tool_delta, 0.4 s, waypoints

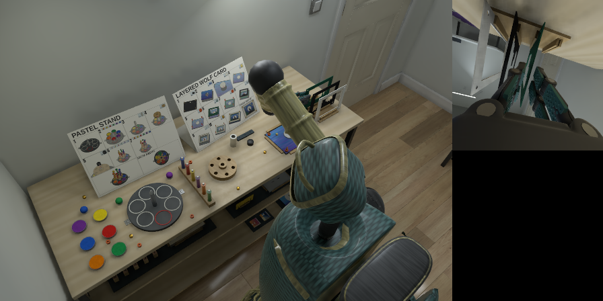R 394 1153 1338, 79 26 55, -57 1 82, 18. Base. Camera 1257, 0 76 65, 100 0 0

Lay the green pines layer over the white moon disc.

R496500499500500500482 B500500500
